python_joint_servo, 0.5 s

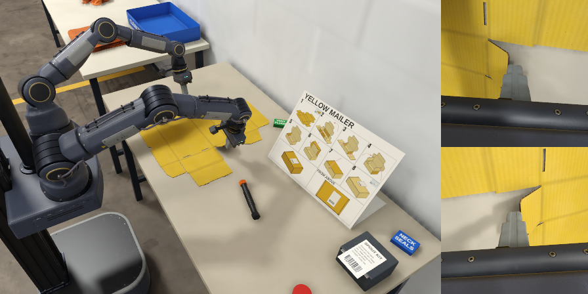R joints 4 66 -2 48 0 66 -6, 653 -182 56, 0 32 -95, -1 95 32, 0. L joints 10 64 8 51 -9 65 -2, 645 204 55, 1 -32 -95, -2 95 -32, 0. Torso joints 506. Base. Camera 132 -1071 972, 36 65 -67, 88 -48 0
right.servo_j([0.074, 1.150, -0.032, 0.844, 0.000, 1.146, -0.102])
right.gripper.move(0.000)
left.servo_j([0.178, 1.115, 0.134, 0.897, -0.161, 1.126, -0.035])
left.gripper.move(0.000)
torso.move(0.506)
base.move(0.000, 0.000, 0.000)

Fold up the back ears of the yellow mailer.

right.servo_j([0.157, 1.223, 0.003, 0.801, 0.033, 1.128, -0.184])
left.servo_j([0.256, 1.193, 0.159, 0.851, -0.129, 1.105, -0.121])
